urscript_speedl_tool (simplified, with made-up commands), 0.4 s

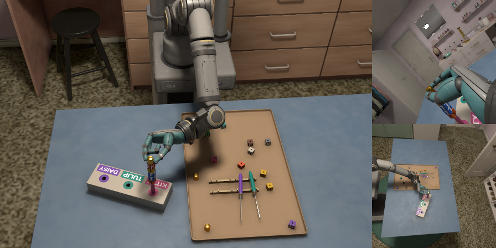R -84 835 700, -28 4 -96, -96 -1 28, 5, tips 12 28 104, 13 53 106, 6 38 53. Base. Camera 1852, 0 71 70, 100 0 0

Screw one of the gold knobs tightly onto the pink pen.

speedl(in_tool([-0.001, 0.007, 0.002, 1.46, 0.00, -0.06]), a=5)
rq_move(229)
set_thumb([0.000, -0.007, 0.001])
set_index([-0.001, 0.005, 0.001])
set_middle([0.000, 0.000, 0.000])
set_base([0.000, 0.000, 0.000])
